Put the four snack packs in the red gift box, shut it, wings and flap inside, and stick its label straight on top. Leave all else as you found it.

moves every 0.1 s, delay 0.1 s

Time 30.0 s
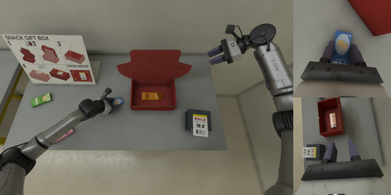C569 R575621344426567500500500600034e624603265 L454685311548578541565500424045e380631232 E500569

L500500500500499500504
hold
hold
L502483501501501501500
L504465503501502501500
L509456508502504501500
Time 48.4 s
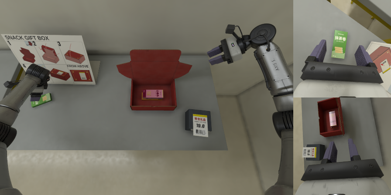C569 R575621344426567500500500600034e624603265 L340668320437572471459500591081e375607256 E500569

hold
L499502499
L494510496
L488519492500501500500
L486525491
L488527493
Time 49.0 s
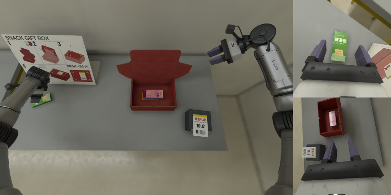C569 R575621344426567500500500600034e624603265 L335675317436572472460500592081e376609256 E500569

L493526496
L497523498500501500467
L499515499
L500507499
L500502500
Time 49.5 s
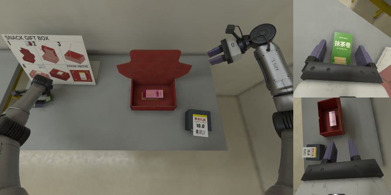C569 R575621344426567500500500600034e624603265 L333685315436572472461500592081e381614258 E500569

hold
hold
hold
hold
hold
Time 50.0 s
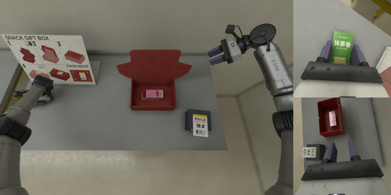C569 R575621344426567500500500600034e624603265 L333685315436572472461500592054e381614258 E500569

L505485506501504499500
L512470513501509498494
L519467517500514496500
L525473520500517495500
L529479520500518495500
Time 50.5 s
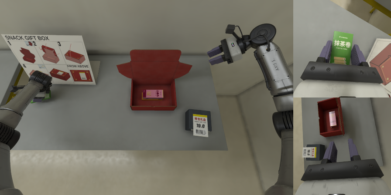C569 R575621344426567500500500600034e624603265 L341673322436575486479501598053e373607253 E500569

L530483519499518495500
L530484517499518495500
L532485516499518495500
L532487515499518495500
L533488514499519495500
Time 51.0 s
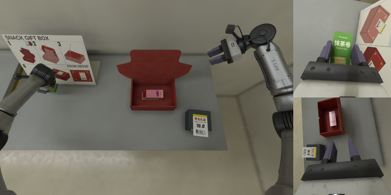C569 R575621344426567500500500600034e624603265 L357665331441581504511503599053e370604252 E500569

L533489512499519496500
L534489510499518496500
L535490509499518496500
L535490509499519496500
L535491507499519497500
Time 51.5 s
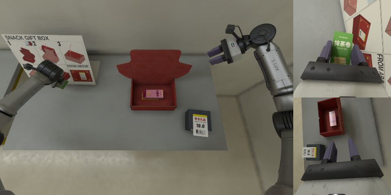C569 R575621344426567500500500600034e624603265 L376659337452585522545503589053e370602252 E500569

L536491506499519497500
L536492505499519497500
L536492503499518497500
L536492502499518497500
L535492502499519497500
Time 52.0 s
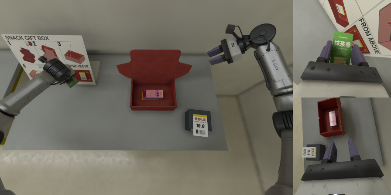C569 R575621344426567500500500600034e624603265 L396654340467588535574501567053e371602254 E500569

L535492501499519498500
L536492499500519498500e502496505
L536492498500519498500
L535492498499519498500
L536493497499519498500
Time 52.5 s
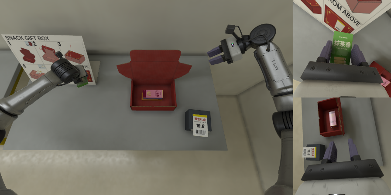C569 R575621344426567500500500600034e624603265 L415650339484589543593499536053e372601256 E500569

L535493496500518498500
L535494495500519498500
L534494494500519498500
L534494494500519498500
L534494493501519499500
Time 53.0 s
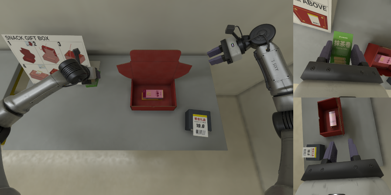C569 R575621344426567500500500600034e624603265 L435646337503589545600496501053e375601260 E500569

L534494493501519499500
L534494492501519498500e506498509
L533495492501519498500
L532495492501519499500
L532495491501519499500
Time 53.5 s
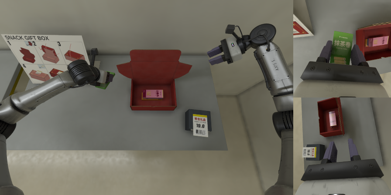C569 R575621344426567500500500600034e624603265 L453643332522588542593494465053e379601265 E500569

L532495491501519498500
L531496491502518498500
L531497491502518498500
L531497491502519498500
L531498491502519497500
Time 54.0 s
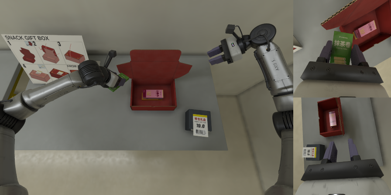C569 R575621344426567500500500600034e624603265 L471640327538586534575493434053e385603270 E500569

L531499491502519497500
L530500492503519497500e513500511
L531501493503518497500
L531502493503518497500
L531504494503518496500
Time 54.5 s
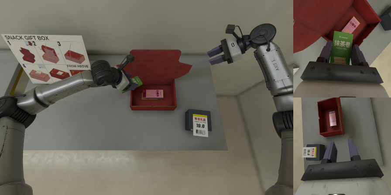C569 R575621344426567500500500600034e624603265 L490641323554582520543494410053e393604275 E500569

L531507496503518496500
L532513499503518495500
L534519501503518494500
L533529503503516494500
L530538505504513495500
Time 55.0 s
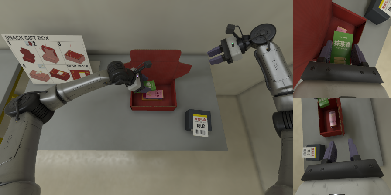C569 R575621344426567500500500600034e624603265 L506648322565576506513497401053e407611280 E500569

L522545505503509496500
L514546505502505497500
L506539503501502498500
L501529501
L500518501
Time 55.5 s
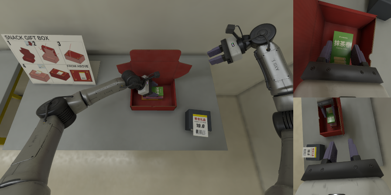C569 R575621344426567500500500600034e624603265 L515671324570572500500500400053e418622277 E500569

L500509501500500500517
hold
hold
hold
hold
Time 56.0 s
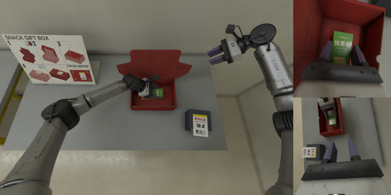C569 R575621344426567500500500600034e624603265 L515674324570572500500500400060e419623277 E500569

hold
hold
hold
hold
L494482500499500500500
L487465500498499500464
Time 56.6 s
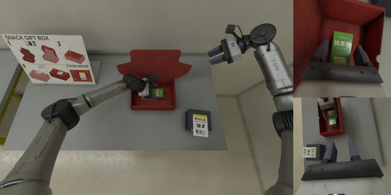C569 R575621344426567500500500600034e624603265 L514668324570571500500499400070e417622277 E500569

L477458502496498500500
L470458502495498499500
L466458502495499498500
L464460501496499498500
L462461502497499499500
